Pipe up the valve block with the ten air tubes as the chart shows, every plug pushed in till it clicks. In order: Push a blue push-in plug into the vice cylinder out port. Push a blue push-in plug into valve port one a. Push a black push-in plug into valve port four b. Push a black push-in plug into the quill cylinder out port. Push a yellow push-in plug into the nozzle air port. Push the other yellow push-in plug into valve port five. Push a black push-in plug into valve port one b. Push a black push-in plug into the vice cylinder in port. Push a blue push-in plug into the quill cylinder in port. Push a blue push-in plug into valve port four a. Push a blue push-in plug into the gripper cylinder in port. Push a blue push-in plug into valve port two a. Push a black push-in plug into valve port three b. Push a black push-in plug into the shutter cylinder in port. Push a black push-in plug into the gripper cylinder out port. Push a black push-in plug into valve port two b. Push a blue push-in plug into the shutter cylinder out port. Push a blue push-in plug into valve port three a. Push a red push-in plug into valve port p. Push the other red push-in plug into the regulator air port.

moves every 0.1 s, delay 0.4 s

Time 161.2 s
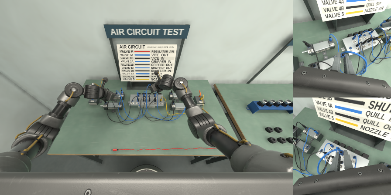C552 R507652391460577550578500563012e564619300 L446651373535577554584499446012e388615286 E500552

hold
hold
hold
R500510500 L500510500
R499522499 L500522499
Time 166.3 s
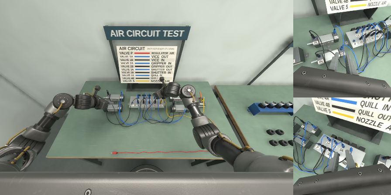C551 R516654380459576551578500563022e571627292 L436653360535576554584500446022e377616274 E500552

B497500500
B490500500
B479500500
B467500500
B457500501
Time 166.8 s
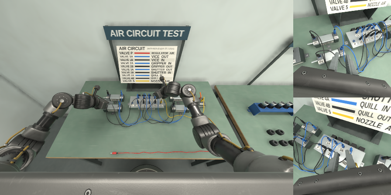C551 R515654380459576551578500563022e571627292 L436653360535577554584500446022e377616274 E500552

B449500501
B441500501
B438500500
B435500500
B435500501
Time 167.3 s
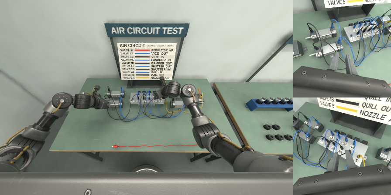C552 R516654380459576550578500563022e571627291 L436654360535577554584499446022e377616273 E500552

B436500501
B441500501
B446500500
B453500500
B462500500
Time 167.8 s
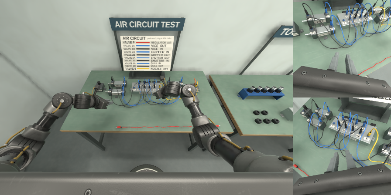C552 R516654380459576550578500563022e571627292 L436653360535577554584499446022e377616274 E500552

B473500501
B485500500
hold
hold
hold
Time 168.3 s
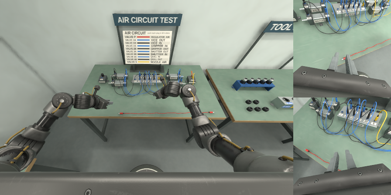C551 R516654380459576551578500563022e571627293 L436653360535576554584500446022e377616275 E500552

hold
hold
hold
hold
hold
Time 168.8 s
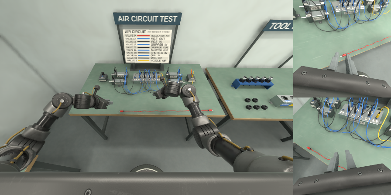C552 R516654380459576550578500563022e571627291 L436654360535577554584499446022e377616273 E500552

hold
hold
hold
R508503499499500494503 L501504500502503504506
R519509499498499486500 L503510501503507509500
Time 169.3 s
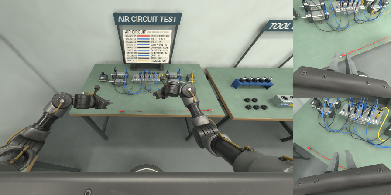C552 R516654380459576550578500563022e571627292 L436653360535577554584499446022e377616274 E500552

R536517498497497475500 L506520502505512516500
R551523496496495466500 L508526504507517523500
R563526495495493460500 L509531504507520529500
R570527494494491457500 L511532505506520532500
R575527493493490458500 L511532505503519535500
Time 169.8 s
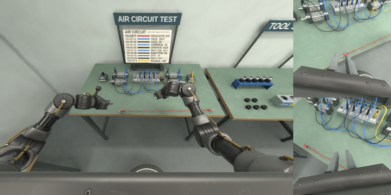C551 R519656380466580549577494563024e572626294 L437655360533577554582505442023e378616275 E500552

R577526492492489459500 L512531505501518536500
R577524492490488462500 L512527505499517537500
R577522492489487465500 L512525503497516537500
R576519491488487468500 L512521502494515537500
R576518490486487471500 L512518501491513537500
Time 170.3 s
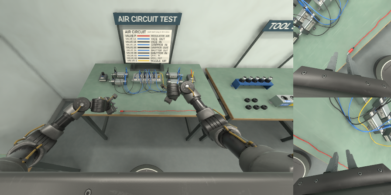C551 R550668377518589541550456574025e581619300 L441671362511583554546544423028e386619280 E500552

R575516490483487475500 L512513500488512537500
R575514489480487478500 L513510498485512537500
R572512488478488483500 L513506495482511535500
R567510488477489487500 L513503494482510532500
R551506490481492492500 L510501493485507524500
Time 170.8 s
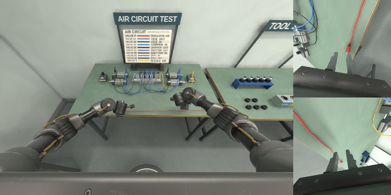C552 R588679373560572535502455589025e595610303 L447683364471582550490549414028e406619295 E500552

R533503493486494496500 L506499495489505517500
R514501496492497499500 L502500497494502508500
R504499499 L500500499
hold
hold
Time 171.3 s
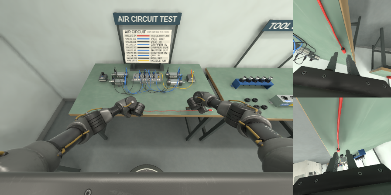C552 R623685367573564524475493597025e603603305 L453686362436567538455508411028e437617303 E500552

hold
R512505501501501499500 L492505505
R522510502501502499500 L483510510
R520514502 L484511509499501500500
R510516503 L492510505
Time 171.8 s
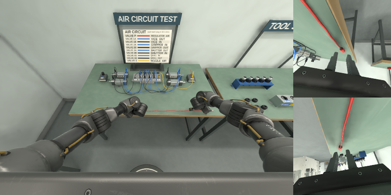C552 R627686367573565521472500596025e604602305 L454686362432564536454500411028e442616304 E500552

R504512501 L497509502
R501506500500500500475 L498509500
L499506500
L500504500
hold
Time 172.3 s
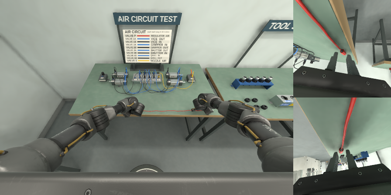C552 R634691367574564520474500597025e601604305 L448690365432564536453499412028e441614306 E500552

hold
hold
L500502500500500500473
hold
hold
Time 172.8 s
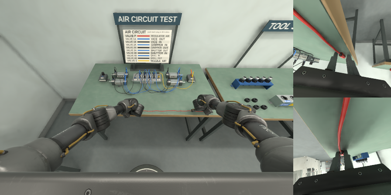C551 R634692368574564520474500597012e600604306 L448692365432564536453500412028e442614307 E500552

L500502500
hold
hold
R499497500500500501500 L500496500500500499500
R495490501501500502500 L500490502501500498500
R486479505505498507500 L494478508505499495500
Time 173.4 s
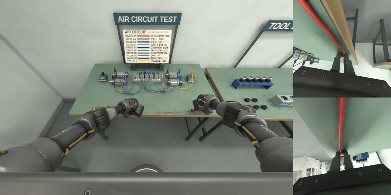C551 R634692368574564520474500597012e600604306 L448692365432564536453500412012e442614307 E500552

R474470509510496515500e541478491 L486468515509498491500
R459463512514495524500 L473460523514496484500
R445460515516495532500 L463458528517495478500
R434462515515497535500 L458461528518494475500
R428464514513498535500 L458464526516493473500
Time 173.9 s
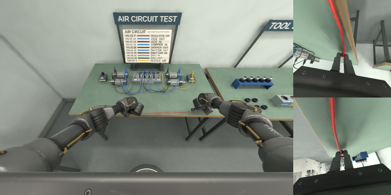C552 R631689368571566523473496596012e605602304 L447688366434566537453503412012e437614306 E500552

R425470511509501533500 L461470520513492473500e439481488
R424475509505504532500 L462474516510491472500
R421480507502506530500e484505511 L465479512507490472500
R421483504500508527500 L467483508505490473500
R420485503498510525500 L468486505504489474500
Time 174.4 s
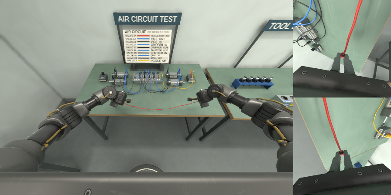C551 R604670375530584545479460589012e623593297 L431669379456574551470542414012e405609304 E500552

R420488502497511524500 L469487503503488474500
R421490501496512522500 L472490501501488475500
R422492500495513520500 L473492500500487476500
R424493500495514519500 L475494499499487476500
R424494500496515518500 L477494498499486476500
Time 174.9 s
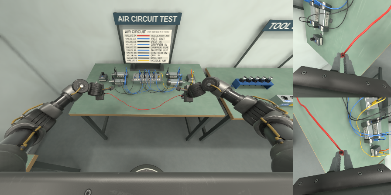C552 R561659378490588547516455588012e611598303 L412658385486582555514557419012e381604293 E500552

R423494500496515517500 L477495497498485477500
R424494500496514515500 L479495497498486477500
R423494500497514515500e447508505 L479494498497485477500
R425494500497514514500e448506502 L481494499497485478500
R426494501498513514500e449505500 L483493500497485479500
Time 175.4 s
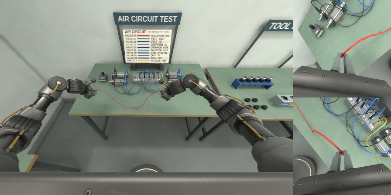C552 R525656379473585545547471583012e593604309 L400654384507584554551544426012e375602288 E500552

R433494501498512513500e452503499 L485493500497486481500
R449494501499509510500 L488493501498489485500
R466495501500505506500 L492495501499492490500
R484498501501502503500 L497497500499496495500
R496499500 L500499500
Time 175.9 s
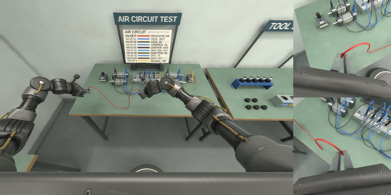C552 R487653379463580548571491570012e566608311 L390652384525580555580515442012e371601285 E500552

hold
R502500500500500500500
hold
hold
hold
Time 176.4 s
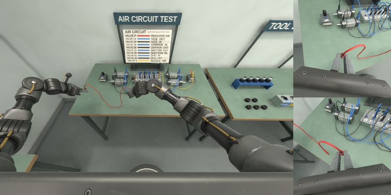C552 R471651379460576550578499563012e555608310 L386650384531577556588500452012e371601285 E500552

B506500500
B516500500
B527500500
B536500500
B546500500
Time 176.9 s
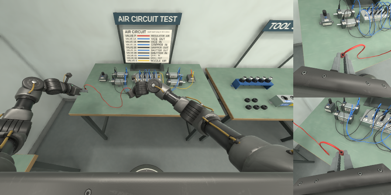C552 R471651379460576550578499563012e555608310 L386650384531577556588500452012e371601285 E500552

B554500500
B559500500
B562500499
B564500499
R500500500 B564500500
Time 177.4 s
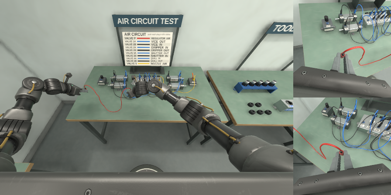C551 R471651380460576551578499563012e555608311 L386650384531577556588500452012e371601286 E500552

B563500500
B558500500
B552500500
B543500500
B534500500
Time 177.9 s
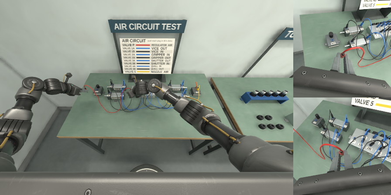C552 R471651379460576550578499563012e555608313 L386650384531577556588500452012e371601288 E500552

B524500500
B513500500
hold
hold
hold
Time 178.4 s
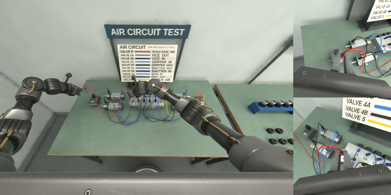C552 R471652379460577550578500563012e555608309 L386650384531577556588500452012e371600284 E500552

hold
hold
hold
hold
hold
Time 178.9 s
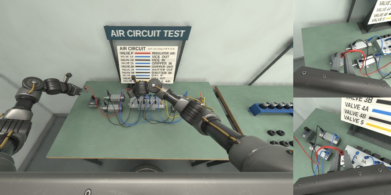C551 R471651380460576551578499563012e555608311 L386650384531577556588500452012e371601286 E500552

R500510499 L500509499
R500523500 L500523500
R500539500 L501539500
R500546501 L501547500
R501542500 L500543499
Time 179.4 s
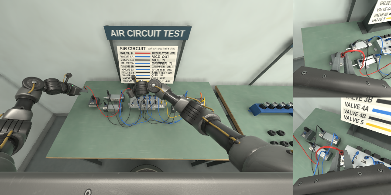C552 R471651379460576550578499563012e555608310 L386650384531577556588500452012e371601285 E500552

R501531499 L500531499
R501516499 L500516500
hold
hold
R501501500
